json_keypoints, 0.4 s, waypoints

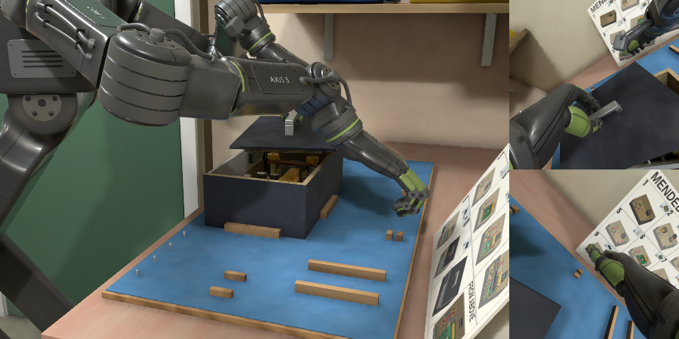R 547 -288 68, 1 0 -100, 97 -22 1, 0, tips 64 95 80, 23 80 105, 4 84 111, -13 78 106, -32 69 91. L 445 -47 180, 4 -4 -100, -96 26 -4, 10, tips 15 -34 124, 24 -58 126, 6 -59 125, -10 -42 56, -22 -41 51. Base. Camera 289 -1096 390, 7 95 -29, 100 -8 -1
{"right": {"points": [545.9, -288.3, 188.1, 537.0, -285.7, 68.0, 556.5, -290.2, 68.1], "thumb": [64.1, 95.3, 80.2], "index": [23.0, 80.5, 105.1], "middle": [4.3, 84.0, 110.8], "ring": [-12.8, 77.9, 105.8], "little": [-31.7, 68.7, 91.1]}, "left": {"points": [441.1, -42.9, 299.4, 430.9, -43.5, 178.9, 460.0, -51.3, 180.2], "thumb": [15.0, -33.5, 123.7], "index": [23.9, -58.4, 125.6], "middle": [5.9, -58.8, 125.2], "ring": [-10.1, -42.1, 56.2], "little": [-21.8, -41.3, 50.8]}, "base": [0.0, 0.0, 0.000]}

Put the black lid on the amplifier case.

{"right": {"points": [546.0, -288.1, 187.9, 537.1, -285.7, 67.9, 556.6, -290.1, 68.0], "thumb": [64.2, 95.3, 80.1], "index": [23.0, 79.9, 105.2], "middle": [4.3, 83.8, 110.7], "ring": [-12.8, 78.0, 105.8], "little": [-31.3, 68.6, 91.3]}, "left": {"points": [418.9, -74.3, 297.3, 412.7, -72.3, 177.0, 431.1, -80.0, 177.6], "thumb": [17.2, -55.8, 114.8], "index": [21.4, -45.2, 120.5], "middle": [5.3, -47.6, 119.8], "ring": [-10.2, -42.3, 55.9], "little": [-21.4, -41.4, 50.7]}, "base": [-0.1, 0.1, 0.000]}
